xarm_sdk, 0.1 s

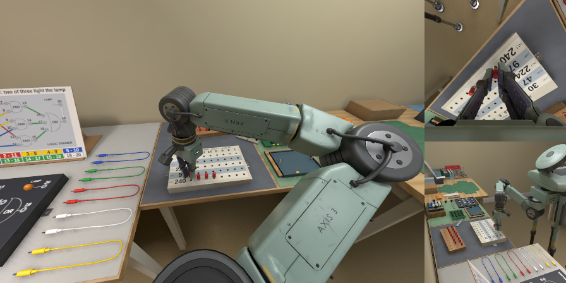R 549 19 73, 0 0 -100, 71 70 0, 9. Base. Head -8 40. Camera 240 -12 462, 76 -11 -64, -14 -99 0
arm.set_servo_cartesian([549.2, 19.4, 73.3, 179.9, 0.1, 134.4])
arm.set_gripper_position(67)
base.move(0.0, 0.0, 0.0)
head.move(-8.1, 39.7)

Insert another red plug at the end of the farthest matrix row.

arm.set_servo_cartesian([549.2, 19.4, 61.3, 179.9, 0.1, 134.4])
arm.set_gripper_position(3)
